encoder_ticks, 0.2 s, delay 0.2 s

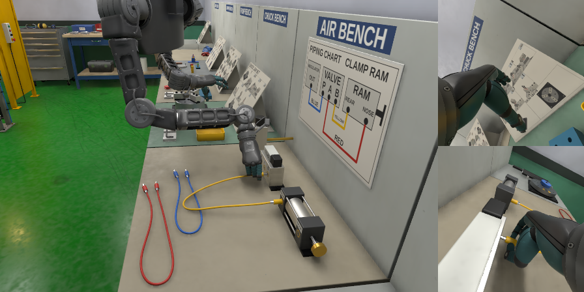R joints 10 12 -32 88 -23 -86 105, 515 -211 880, 19 8 -98, 35 -94 0, 2, tips 18 34 106, 19 57 107, 6 45 63, -10 43 56. L joints -53 24 -41 132 84 92 -102, 171 259 1023, 25 65 -71, -75 -34 -57, 96, tips 15 12 123, 21 -106 124, 4 -106 125, -13 -107 122. Torso joints 536. Base. Camera 710 -1111 1445, -32 84 -44, 93 36 1
2158,2189,1689,3050,1791,1065,3239,2,18,34,106,19,57,107,6,45,63,-10,43,56,1443,2318,1587,3550,3000,3093,884,96,15,12,123,21,-106,124,4,-106,125,-13,-107,122,536,0,0,2048

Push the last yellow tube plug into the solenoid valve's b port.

2172,2179,1689,3033,1789,1066,3237,0,22,56,94,24,35,91,6,45,63,-10,44,56,1444,2319,1589,3551,3002,3092,882,96,15,12,123,21,-106,124,4,-106,125,-13,-107,122,536,0,0,2048
